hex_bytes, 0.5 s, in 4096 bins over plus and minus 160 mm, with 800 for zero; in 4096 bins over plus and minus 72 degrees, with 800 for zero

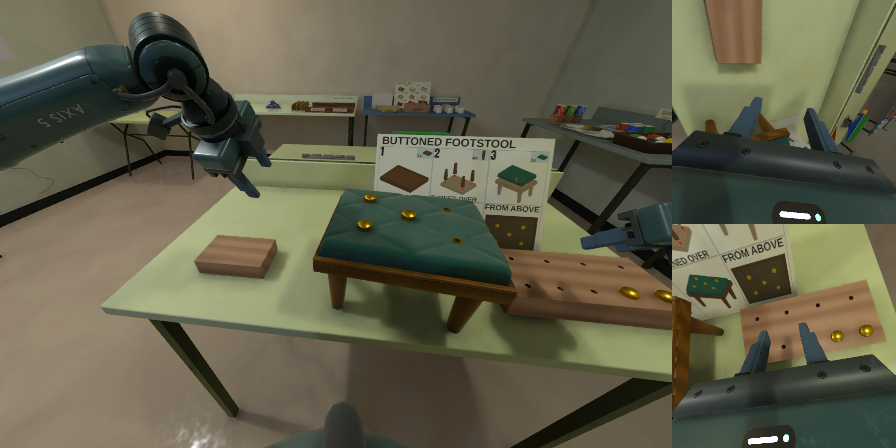R 448 237 284, 8 78 62, 99 -1 -12, 41. L -147 168 399, 12 84 53, 20 -54 82, 59. Base. Camera 1201, 0 57 82, 100 0 0

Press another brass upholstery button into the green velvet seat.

63CC5C9F475F7FF8CAA0C800800800800800800758800800800
